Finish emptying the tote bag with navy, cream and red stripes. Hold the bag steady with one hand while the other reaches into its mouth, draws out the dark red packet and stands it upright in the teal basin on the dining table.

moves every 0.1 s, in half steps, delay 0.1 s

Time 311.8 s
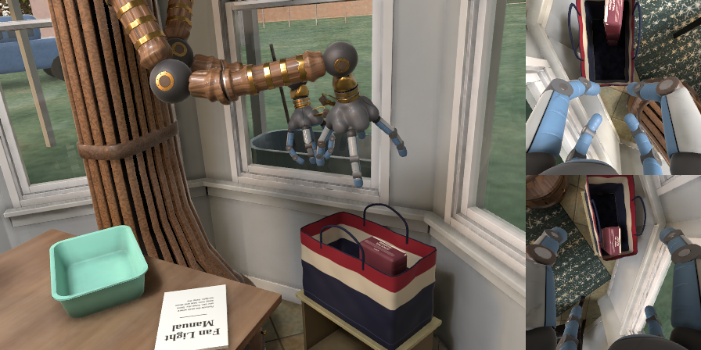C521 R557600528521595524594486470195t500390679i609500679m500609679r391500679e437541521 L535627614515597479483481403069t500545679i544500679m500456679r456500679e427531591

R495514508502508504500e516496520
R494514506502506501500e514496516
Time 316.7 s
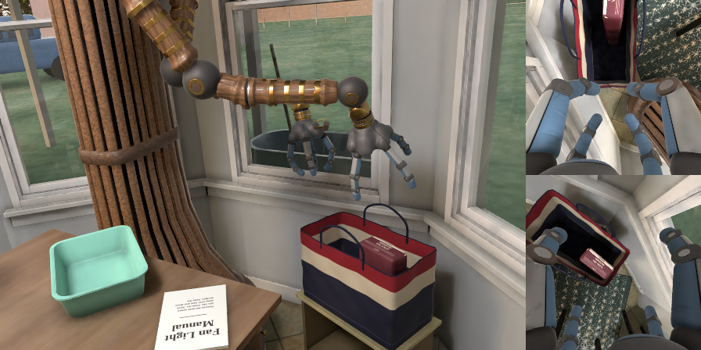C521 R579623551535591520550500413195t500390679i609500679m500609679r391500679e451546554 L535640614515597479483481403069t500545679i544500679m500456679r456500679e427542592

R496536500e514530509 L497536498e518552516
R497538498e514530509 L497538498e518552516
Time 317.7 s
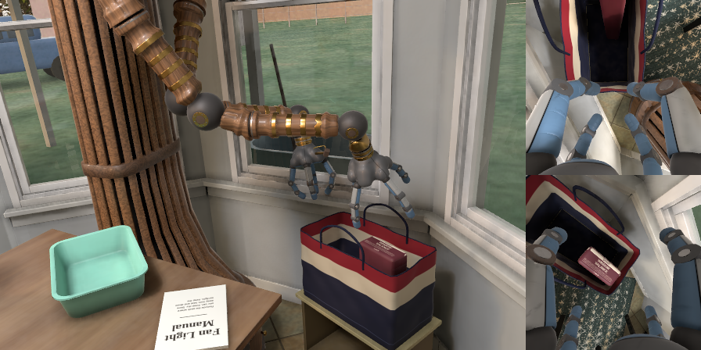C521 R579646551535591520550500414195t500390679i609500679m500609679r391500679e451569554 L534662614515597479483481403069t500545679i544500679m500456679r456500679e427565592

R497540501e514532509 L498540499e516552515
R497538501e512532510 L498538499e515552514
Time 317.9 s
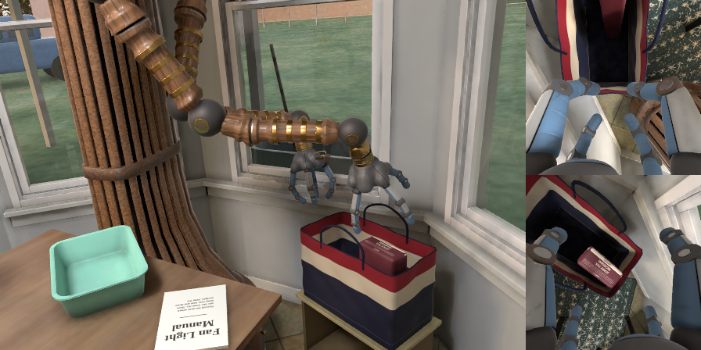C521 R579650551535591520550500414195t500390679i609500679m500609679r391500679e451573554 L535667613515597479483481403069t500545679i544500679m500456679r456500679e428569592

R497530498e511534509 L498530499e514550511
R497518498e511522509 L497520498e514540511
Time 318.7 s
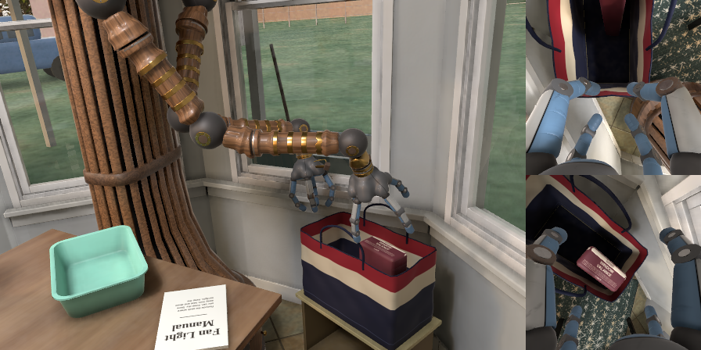C521 R579657551535591521550500414195t500390679i609500679m500609679r391500679e451582554 L534673614515597479483481403069t500545679i544500679m500456679r456500679e427578592

L493536496501498498500t500495500i495500500m500505500r505500500
L490552494
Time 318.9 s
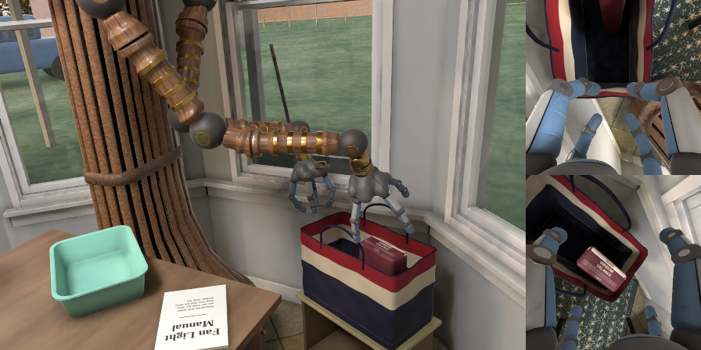C521 R579657551535591521550500414195t500390679i609500679m500609679r391500679e451582554 L534676613515597479483482403067t500544679i543500679m500457679r457500679e427578592

L490560494500498500500t500495500i495500500m500505500r505500500e519520526
L495554497t500495500i495500500m500505500r505500500e520522529
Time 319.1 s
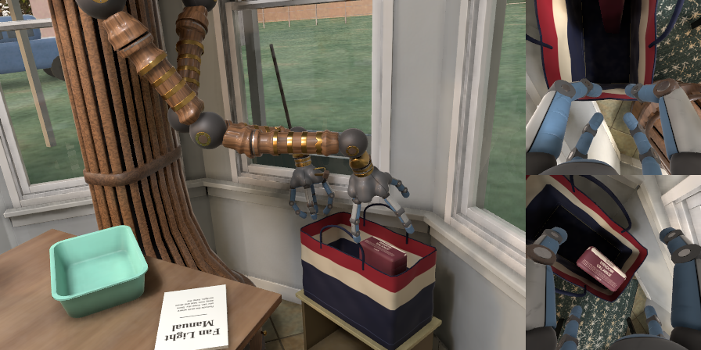C521 R579657551535591521550500414195t500390679i609500679m500609679r391500679e451582554 L533680613515597479484482403062t500541679i541500679m500460679r460500679e428578592

L497542498t500495500i495500500m500505500r505500500e521520527
L497536498t500495500i495500500m500505500r505500500
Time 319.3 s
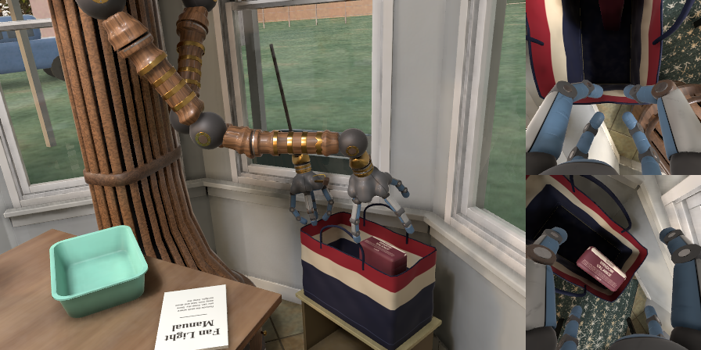C521 R579657551535591520550500414195t500390679i609500679m500609679r391500679e451582554 L533688612515597479484482403054t500537679i537500679m500463679r463500679e428579594

L497534501t500495500i495500500m500505500r505500500
L498530499t500495500i495500500m500505500r505500500
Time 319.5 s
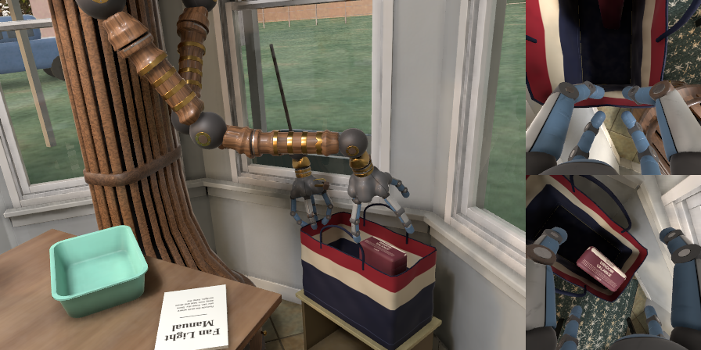C521 R579657551535591520550500414195t500390679i609500679m500609679r391500679e451582554 L533692612515597479484482403048t500534679i534500679m500466679r466500679e429580595

L498526499t500495500i495500500m500505500r505500500
L497516498t500495500i495500500m500505500r505500500
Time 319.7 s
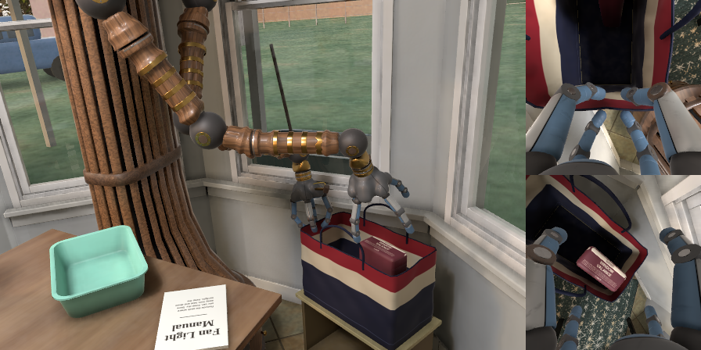C521 R579657551535591520550500414195t500390679i609500679m500609679r391500679e451582554 L533695613515597479484482403042t500531679i531500679m500469679r469500679e431581596

Lt500495500i495500500m500505500r505500500
Lt500495500i495500500m500505500r505500500
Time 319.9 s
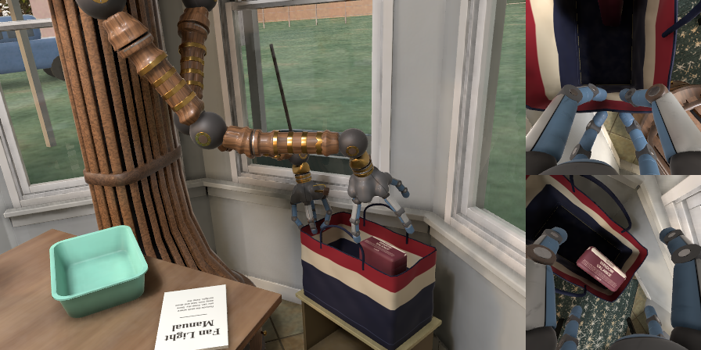C521 R579657551535591520550500414195t500390679i609500679m500609679r391500679e451582554 L533696612515597479484482403036t500527679i528500679m500472679r472500679e431581597

Lt500495500i495500500m500505500r505500500
Lt500495500i495500500m500505500r505500500
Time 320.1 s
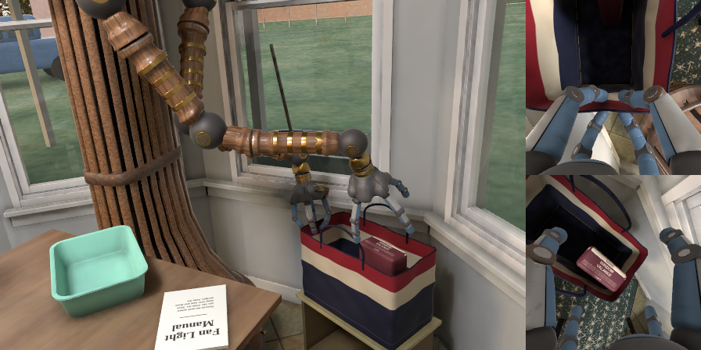C521 R579657551535591521550500414195t500390679i609500679m500609679r391500679e451582554 L533696612515597479484482403030t500524679i525500679m500475679r475500679e431581597

Lt500495500i495500500m500506500r506500500
Lt500495500i494500500m500506500r506500500
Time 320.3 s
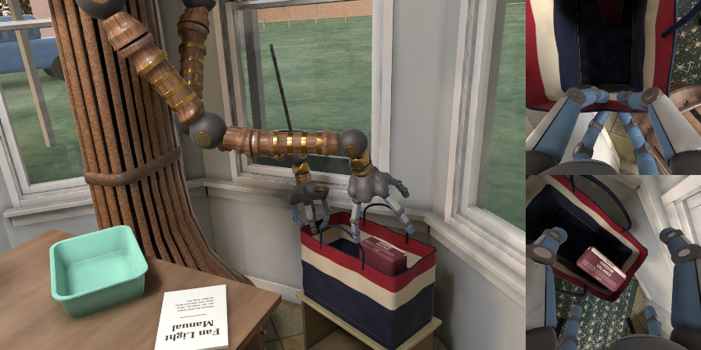C521 R579657551535591521550500414195t500390679i609500679m500609679r391500679e451582554 L533696612515597479484482403024t500521679i523500679m500477679r477500679e431581597

Lt500497500i494500500m500506500r506500500
Ri502500499r498500499 Lt500501500i494500500m500506500r506500500
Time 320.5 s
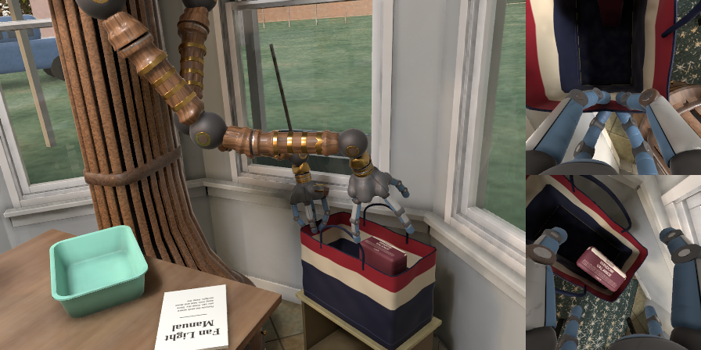C521 R579657551535591521550500414195t500390679i609500679m500609679r391500679e451582554 L533696612515597479484482403018t500519679i520500679m500481679r481500679e431581597

Ri511500496r489500496 Li498500499m500506499r506500499
Ri517500492r483500492 Lm500507499r507500499
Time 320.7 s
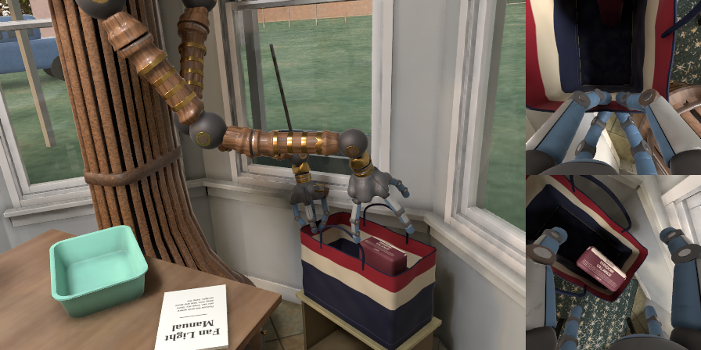C521 R579657551535591521550500414195t500390679i611500678m500609679r389500678e451582554 L533696612515597479484482403016t500520679i518500680m500484680r484500680e431581597

Ri523500487r477500487 Lt500497499i494499498m500504498r504500498
Ri525500484r475500484 Lt500495498i492499497m500505497r505500497
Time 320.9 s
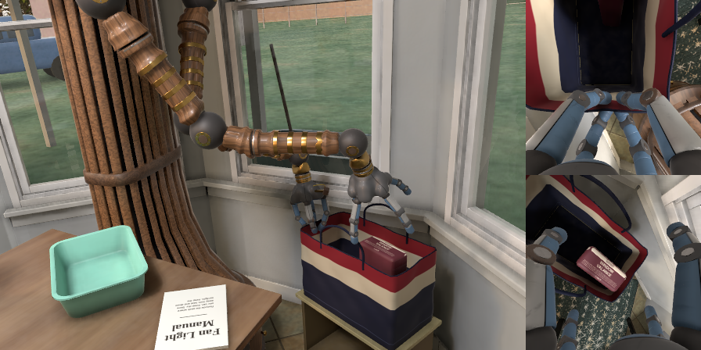C521 R579657551535591521550500414195t500390679i622500674m500609679r378500674e451582554 L533696613515597479484482403015t500520679i518501680m500486680r486500680e431581597

Ri519500487r481500487 Lr504500497
L498500499
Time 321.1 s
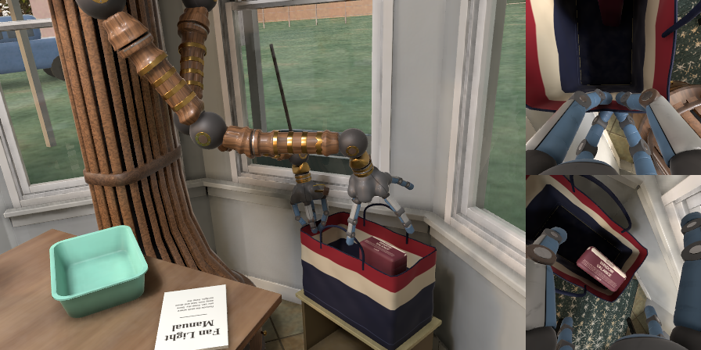C521 R579657551535591520550500414195t500390679i635500666m500609679r365500666e451582554 L533696613515597479484482403013t500519679i517501680m500486679r486500679e431581597

Ri504500496r496500496
Lm501504497
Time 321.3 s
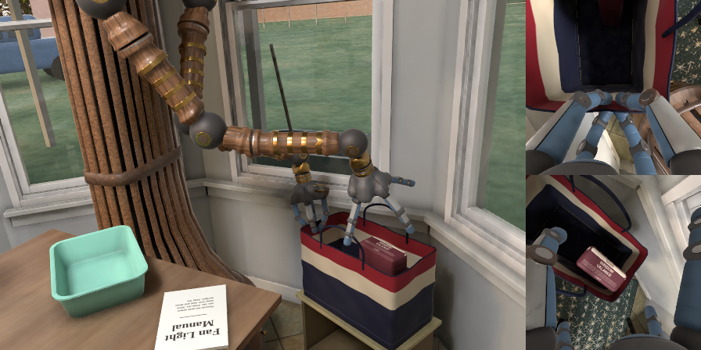C521 R579657551535591521550500414195t500390679i644500659m500609679r356500659e451582554 L533696612515597479484482403013t500519679i517501680m499486679r486499679e431581597

Lt500496498i492499496m501506497r506501497
R497510498t500505500m500495500
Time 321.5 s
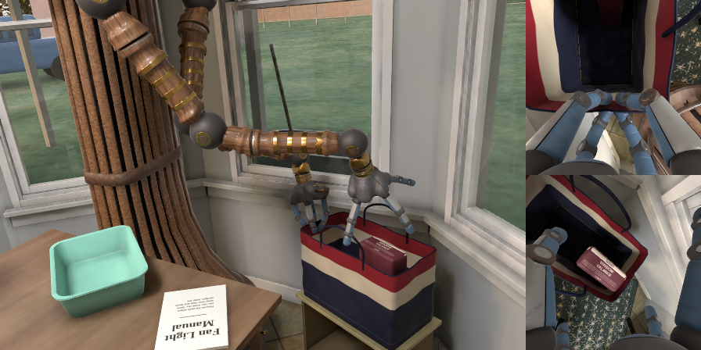C521 R579657551535591521550500414195t500390679i645500658m500609679r355500658e451582554 L533696612515597479484482403012t500519679i517501680m499486679r486499679e431581597

R496530495499500502500t500511500m500490500
R496554495498498503500t500512500m500489500 Lm501505497r505501497
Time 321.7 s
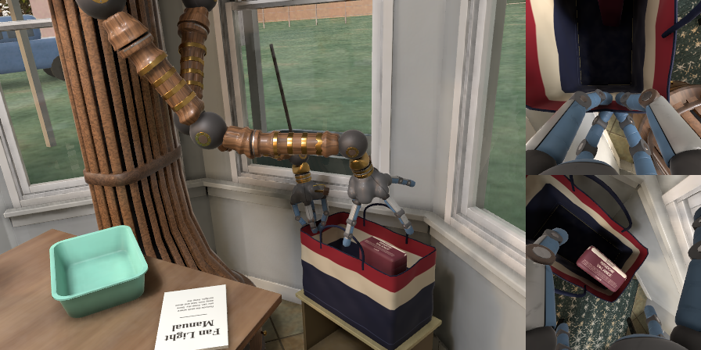C521 R579659550535592520550500413192t500394679i646500657m500606679r354500657e451582554 L533696612515597479484482403012t500519679i517501680m499487679r487499679e431581597

R496576495495498504500m500494500
R496586495495500504500t500502501i498500502m500493502r502500502
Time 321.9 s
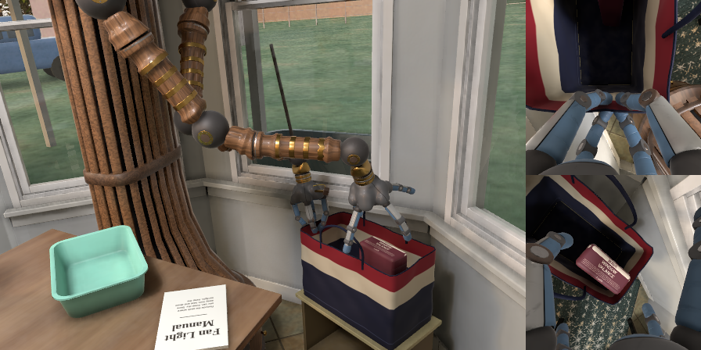C521 R578666550533592520551500414176t500402679i646500657m500598679r354500657e453581553 L533696612515597479484482403012t500519679i517501680m499487679r487499679e431581597

R496578495t500495500i501500500m500500499r499500500 Li491498495
R495560497t500500499m500498499
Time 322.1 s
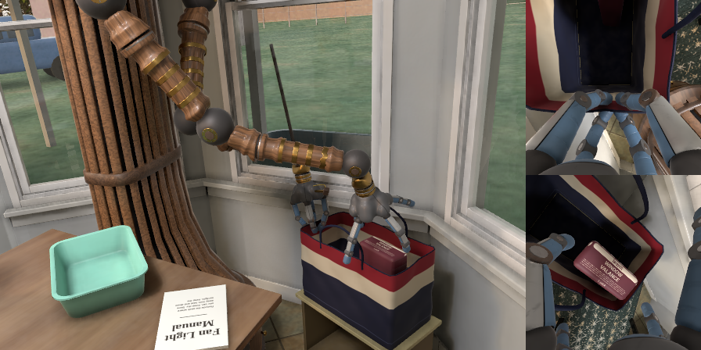C521 R578673550532593518551500414174t500403679i645500658m500597680r355500658e456579552 L533696612515597479484482403012t500519679i516501680m499487679r487499679e431581597

R496538500500500500500t500503499
R494524501t500508501i498500502m500491502r502500502
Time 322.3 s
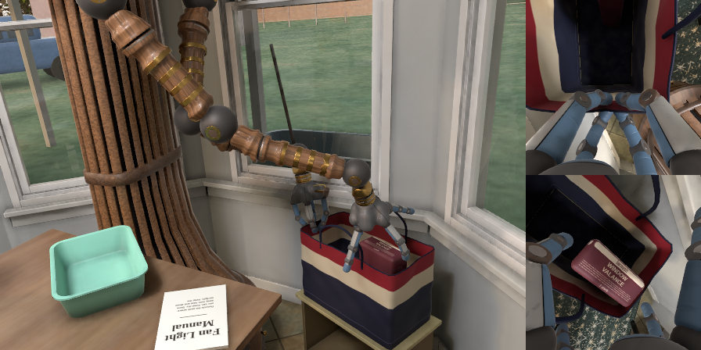C521 R578682549531593518551500414174t500402679i647500657m500595679r353500657e459577550 L533696612515597479484482403012t500518679i516501679m499487679r487499679e431581597

R493520503t500517502i494500505m500476502r506500505
R492516505t500500499i499500500m500501500r501500500
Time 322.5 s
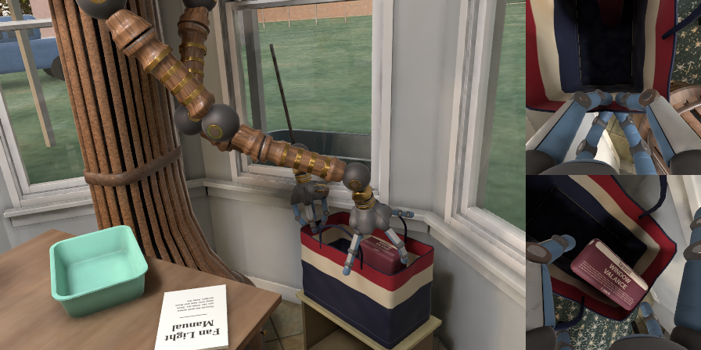C521 R578684550531593518551500414164t500407680i646500658m500590680r354500658e461576550 L533696612515597479484482403012t500518679i516501679m499487679r487499679e431581597

R493514507t500495499i502500498m500509498r498500498
R489518510m500512498
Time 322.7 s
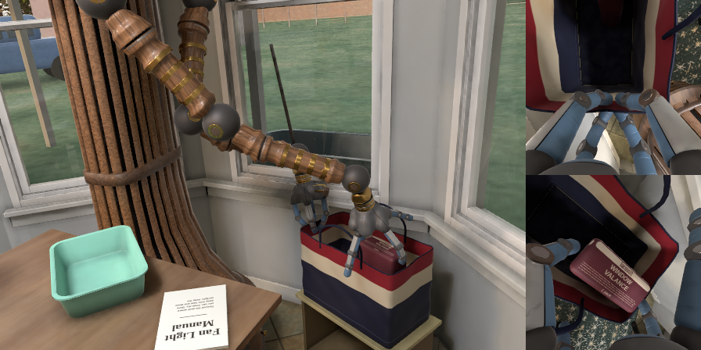C521 R578686550531593518551500414158t500410679i643500660m500588680r357500660e461575549 L533696613515597479484482403012t500518679i516501679m499487679r486499679e431581597

R493516503i502500499m500505499r498500499
R496514500
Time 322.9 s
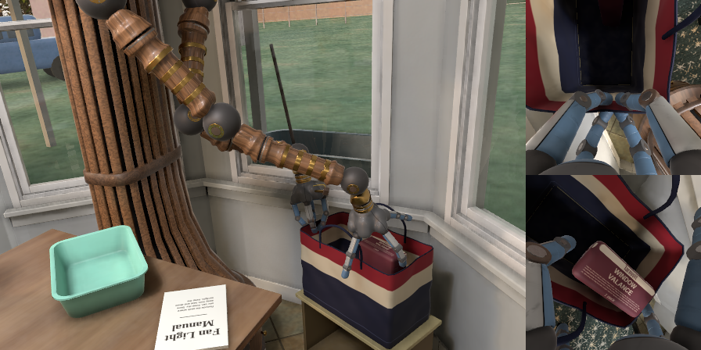C521 R577688551531593518551500414169t500406679i646500657m500594679r354500657e462575549 L533696613515597479484482403012t500518679i516501679m499487679r486499679e431581597

hold
R496500500
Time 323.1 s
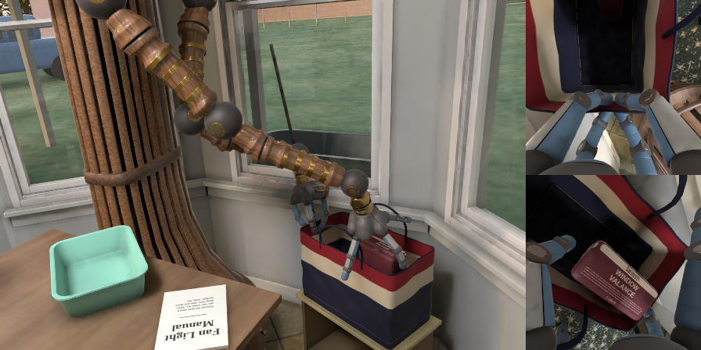C521 R577689551531593518551500414170t500406679i646500657m500595679r354500657e463574549 L533696613515597479484482403012t500518679i516501679m499487679r486499679e431581597

Li492497496m503505498
Lt500497499i493497497m503503498r504502498
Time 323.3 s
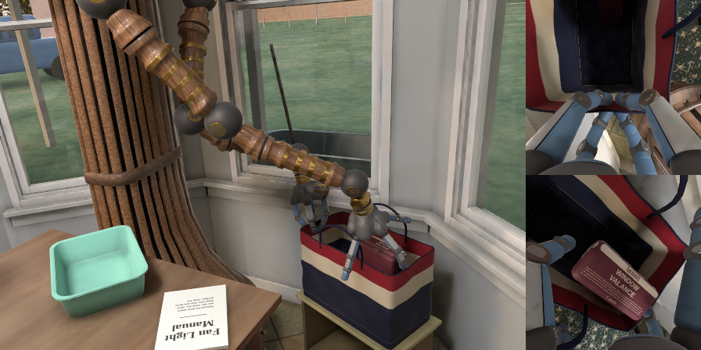C521 R577689551531593518551500414170t500406679i646500657m500595679r354500657e463574549 L533696613515597479484482403012t500518679i516501679m499487679r486499679e431581597

hold
Rt500504500m500498500 Li493498496
Rt500510500m500492500
Rt500513500m500488500
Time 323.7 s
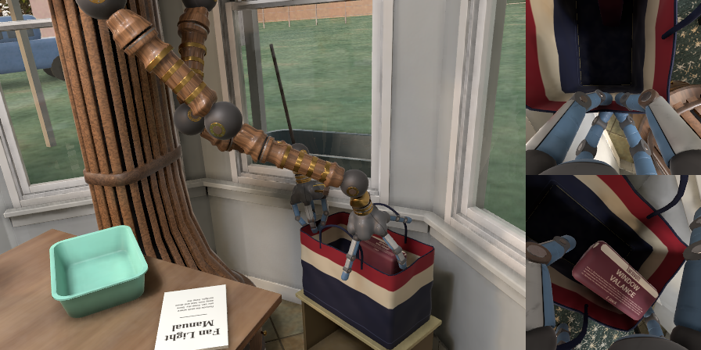C521 R577689551531593518551500414169t500407679i646500657m500595679r354500657e463574549 L533696612515597479484482403012t500518679i516500680m499486679r486499679e431581597

Rt500508499m500495500
Rt500504499m500502500
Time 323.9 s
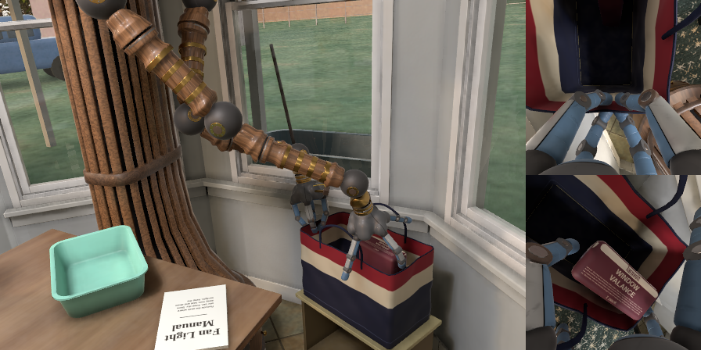C521 R577689551531593518551500414156t500415679i646500657m500590679r354500657e463574549 L533696613515597479484482403012t500518679i516500679m499486679r486499679e431581597

Rt500502500
Rt500504500
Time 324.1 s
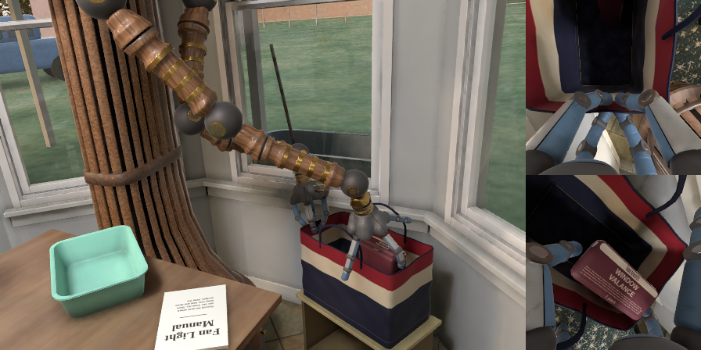C521 R577689551531593518551500414152t500419678i646500657m500591679r354500657e463574549 L533696613515597479484482403012t500518679i516500679m499486679r486499679e431581597

Rt500506500
Rt500506500
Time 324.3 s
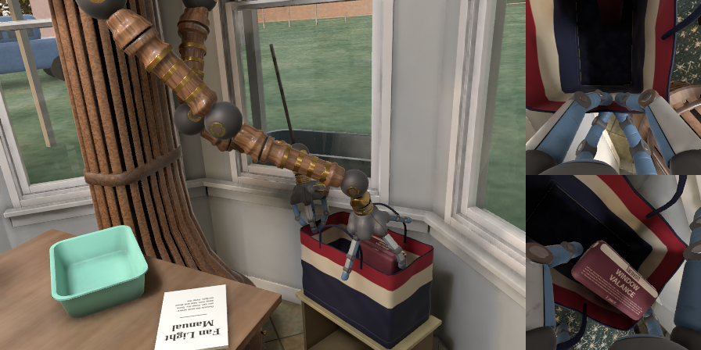C521 R577689551531593518551500414153t500420679i646500657m500592679r354500657e463574549 L533696613515597479484482403012t500518679i516500679m499486679r486499679e431581597

Rt500505500
Rt500494501m500495501
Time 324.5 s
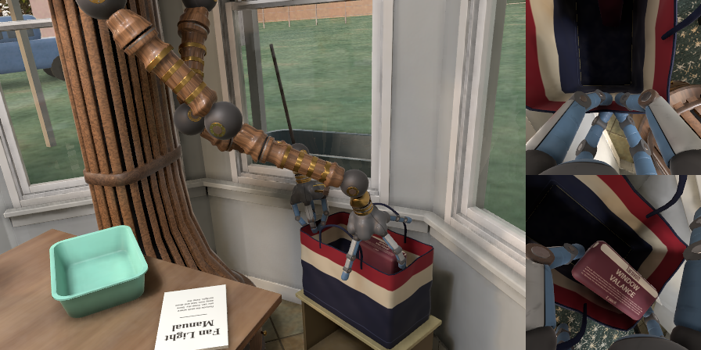C521 R577689551531593518551500414148t500425679i646500657m500592679r354500657e463574549 L533696612515597479484482403012t500518679i516500679m499486679r486499679e431581597

Rt500504500i497500503m500479501r503500503
Rt500515499i493500506m500465500r507500506
Rt500522497i492500507m500461498r508500507
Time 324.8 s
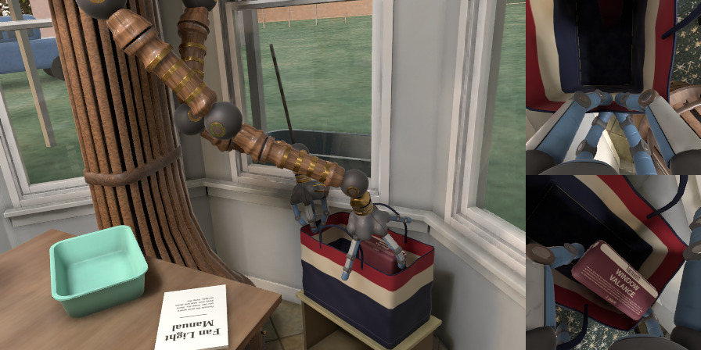C521 R577689551531593518551500414147t500422679i646500658m500589679r354500658e463574549 L533696613515597479484482403012t500518679i516500679m499486679r486499679e431581597

Rt500524497i492500506m500461497r508500506
Rt500524497i492500506r508500506
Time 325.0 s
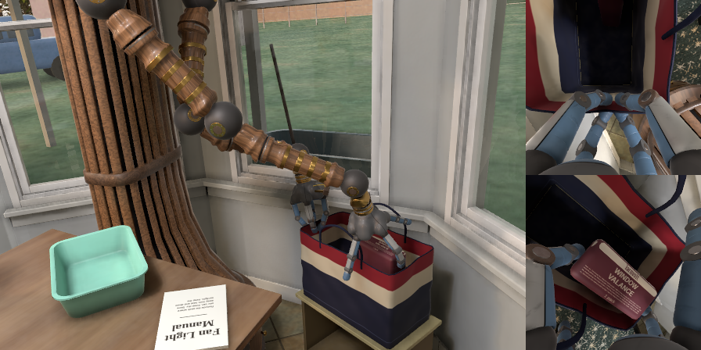C521 R577689551531593518551499414141t500424679i640500662m500585679r360500662e463574549 L533696613515597479484482403012t500518679i516500679m499486679r486499679e431581597

Ri492500506r508500506
Ri492500505r508500505 Lt499497498i492498496m503505498r504502498
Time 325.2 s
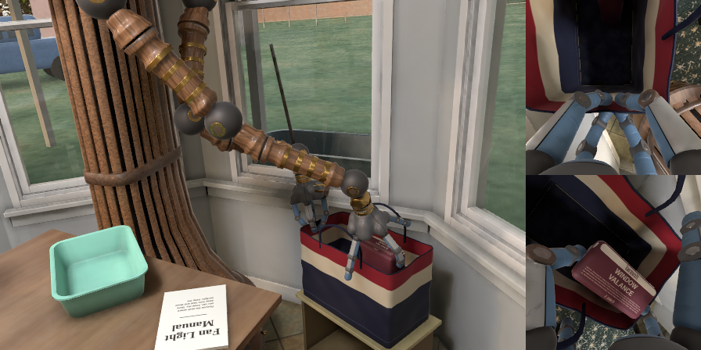C521 R577689551531593518551499414135t500427679i635500666m500582679r365500666e463574549 L533696613515597479484482403012t500517679i516500679m499486679r486499679e431581597

R496498500i493500504r507500504 Lt499497498r505502498
R496490500t500526495i496500502m500461494r504500502 Lt499497498
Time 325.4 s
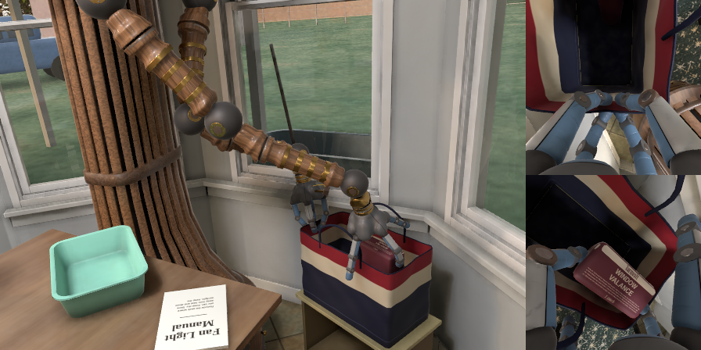C521 R577689551531593518551499414130t500430679i631500670m500580679r369500670e463574549 L533696613515597479484482403012t500517679i516500679m499486679r486499679e431581597

R496480500t500526495i494500503m500461493r506500503 Lt499497499
R498466499t500527494i493500504r507500504 Lt499498499m503504498r504502498
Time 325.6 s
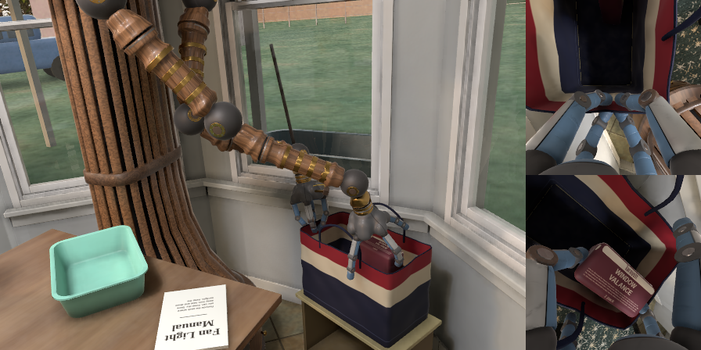C521 R577689551531593518551500414125t500431679i627500672m500576680r373500672e462575549 L533696613515597479484482403012t500517678i516500679m499486679r486499679e431581597

R501450498 Lt499498499i493498497r503502498
R498430499i495500502m503466493r505500502 Lt499498499r504502498
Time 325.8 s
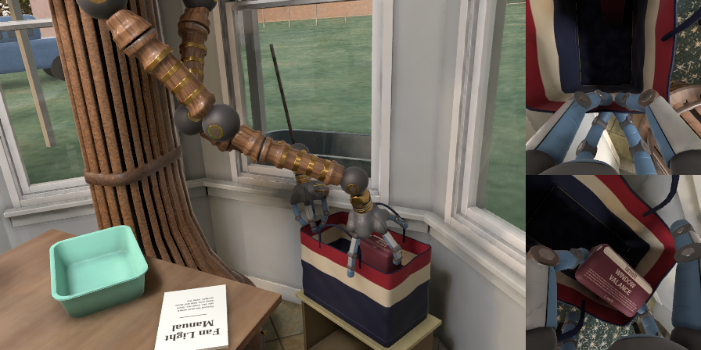C521 R577686551531593518551500414120t500434679i623500674m498573679r377500674e460576550 L533696612515597479484482403012t500517679i516500679m499486679r486499679e431581597

R497416498 Lt499498499
R498406499 Lt499498499
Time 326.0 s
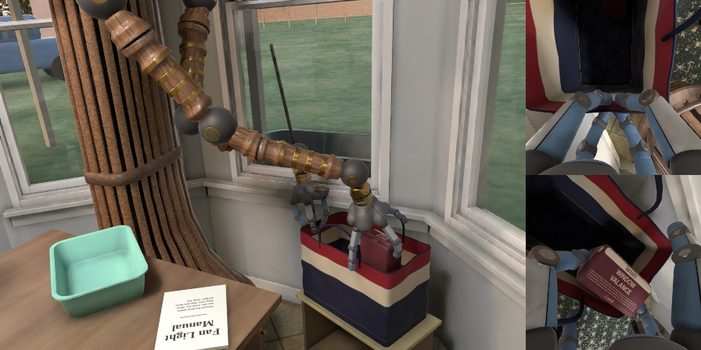C521 R577679551531593518551500414117t500436678i619500676m498572679r381500676e456579552 L533696612515597479484482403012t500518679i516500680m499486679r486499679e431581597

R498400499i497500501m503466493r503500501
R498396499
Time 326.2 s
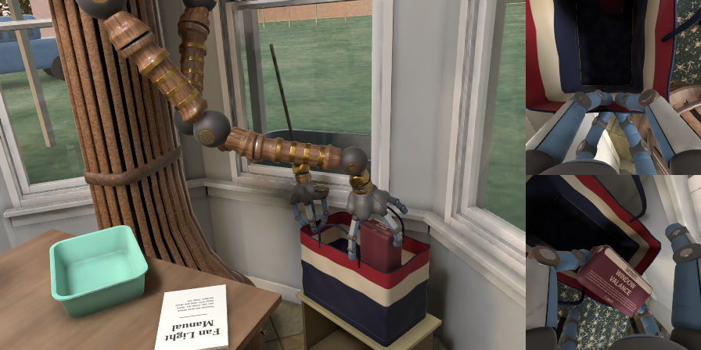C521 R577669551531593518551500414117t500436678i618500676m499572679r382500676e453581553 L533696612515597479484482403012t500518679i516500680m499486679r486499679e431581597

R498398499
R500396500e515488521
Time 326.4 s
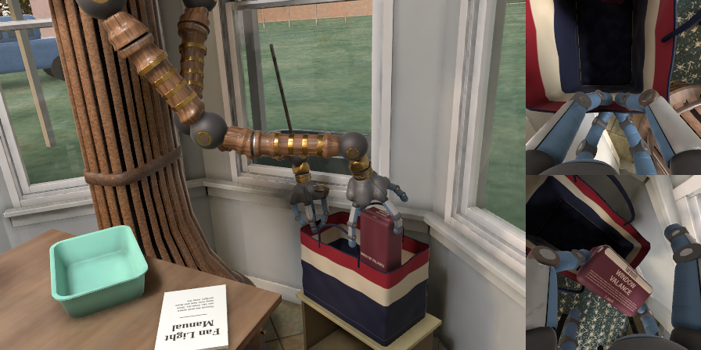C521 R577658551531593518551500414117t500436678i616500677m499572679r384500677e451582554 L533696613515597479484482403012t500518679i516500680m499486679r486499679e431581597

R499396497e521484523
R499400497
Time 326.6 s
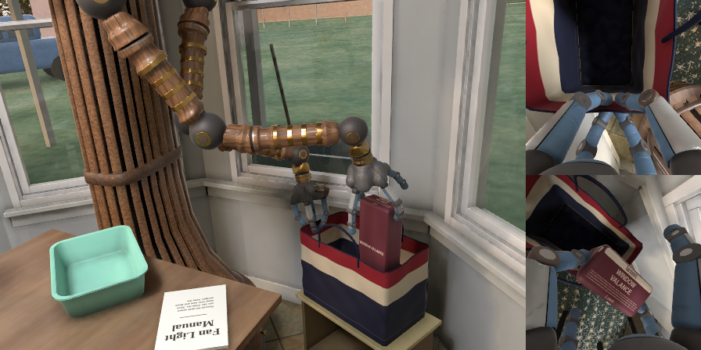C521 R577647551531593518551499414117t500436678i615500677m499572679r385500677e450582555 L533696612515597479484482403012t500518679i516500680m499486679r486499679e431581597

R500406500
R500420500
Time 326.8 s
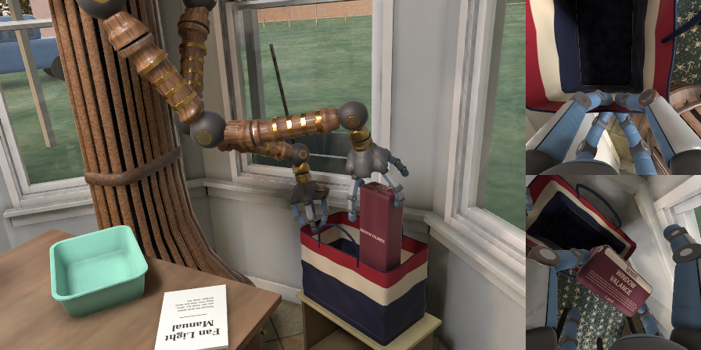C521 R577637551531593518551500414117t500436679i615500677m499572679r385500677e451581556 L533696613515597479484482403012t500518679i516500680m499486679r486499679e431581597

R499438497
R498466496
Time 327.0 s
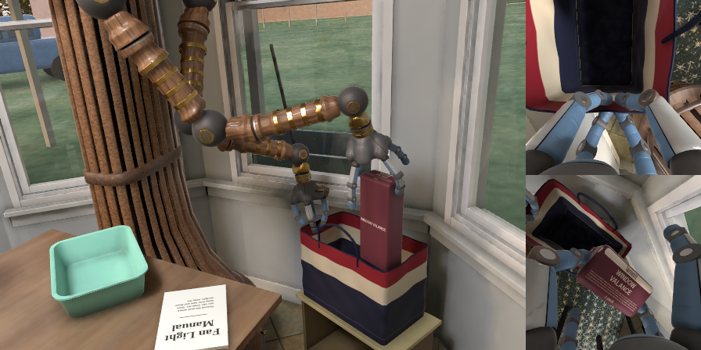C521 R577630551531593518551499414117t500436679i615500677m500572679r385500677e452580557 L533696613515597479484482403012t500518679i516500680m499486679r486499679e431581597

hold
R497494498
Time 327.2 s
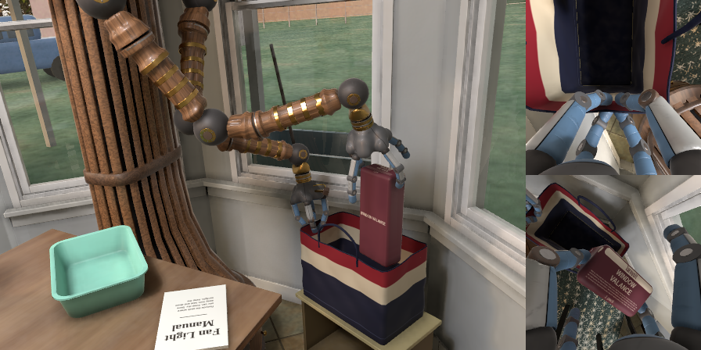C521 R577624551531593518551500414117t500436679i615500677m500572679r385500677e453580557 L533696613515597479484482403012t500518679i516500680m499486679r486499679e431581597

hold
R497494501
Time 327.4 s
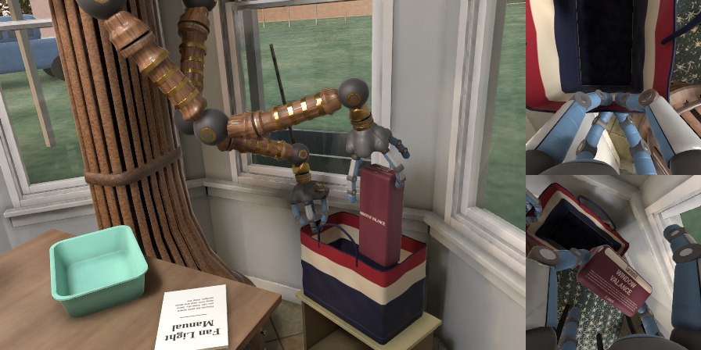C521 R577624551531593518551500414117t500436679i615500677m500572679r385500677e453580557 L533696613515597479484482403012t500518679i516500680m499486679r486499679e431581597

R497494501
R497490498 L498502499
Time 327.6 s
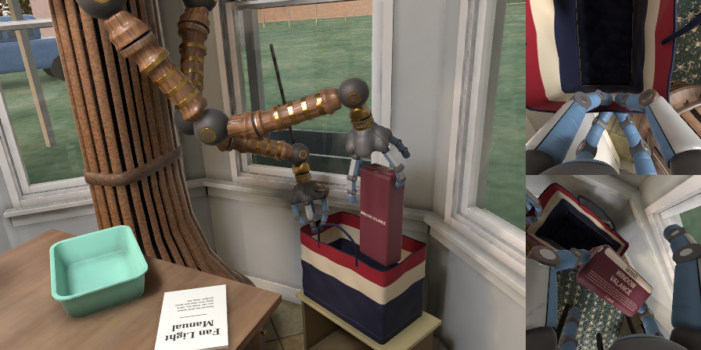C521 R577624551531593518551500414117t500436679i615500677m500572679r385500677e453580557 L533696613515597479484482403012t500518679i516500680m499486679r486499679e431581597

R497484498e511480512 Le516504524
R497480498e511472512 Le517498525
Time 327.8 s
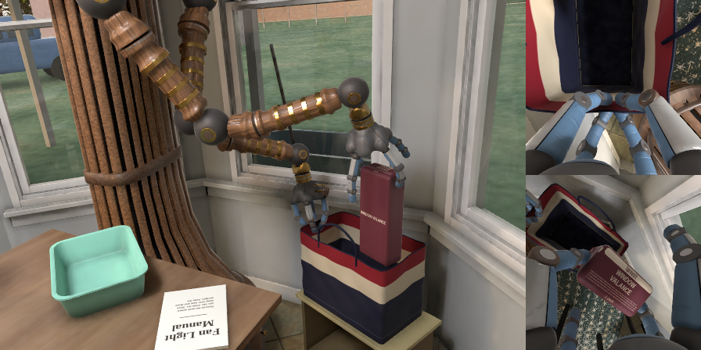C521 R577624551531593518551500414117t500436679i615500677m500572679r385500677e453580557 L533696613515597479484482403012t500518679i516500680m499486679r486499679e431581597

R497476501e512468510 L498502499e520494524
R496474500e511468509 Lt499498499i493499496m502504498r504500498e520492524
